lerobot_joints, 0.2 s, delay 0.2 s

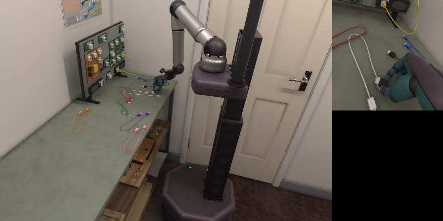R joints 46 68 -2 119 -24 -49 26, 394 -238 878, 24 20 -95, 72 -69 4, 5, tips 15 33 125, 15 61 125, 6 44 64, -10 42 58, -22 42 52. Torso joints 866. Base. Camera 144 1252 1667, 9 -84 -53, -99 -15 7
{"j1.pos": 45.9, "j2.pos": 67.7, "j3.pos": -1.8, "j4.pos": 118.7, "j5.pos": -23.7, "j6.pos": -49.2, "j7.pos": 25.9, "grip.pos": 5, "thumb_x.pos": 15.0, "thumb_y.pos": 33.1, "thumb_z.pos": 124.8, "index_x.pos": 15.4, "index_y.pos": 61.4, "index_z.pos": 125.5, "middle_x.pos": 6.3, "middle_y.pos": 44.5, "middle_z.pos": 64.2, "ring_x.pos": -9.8, "ring_y.pos": 42.4, "ring_z.pos": 57.5, "little_x.pos": -22.0, "little_y.pos": 41.6, "little_z.pos": 52.0, "t1.pos": 866.0, "forward.pos": 0.0, "left.pos": 0.0, "turn_left.pos": 0.0}

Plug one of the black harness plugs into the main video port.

{"j1.pos": 41.8, "j2.pos": 72.3, "j3.pos": 0.6, "j4.pos": 125.8, "j5.pos": -16.4, "j6.pos": -59.9, "j7.pos": 21.3, "grip.pos": 0, "thumb_x.pos": 16.4, "thumb_y.pos": 42.3, "thumb_z.pos": 122.1, "index_x.pos": 16.9, "index_y.pos": 52.2, "index_z.pos": 122.9, "middle_x.pos": 6.3, "middle_y.pos": 44.9, "middle_z.pos": 63.1, "ring_x.pos": -10.3, "ring_y.pos": 42.9, "ring_z.pos": 56.5, "little_x.pos": -21.7, "little_y.pos": 41.7, "little_z.pos": 51.7, "t1.pos": 865.9, "forward.pos": 0.0, "left.pos": 0.0, "turn_left.pos": 0.0}
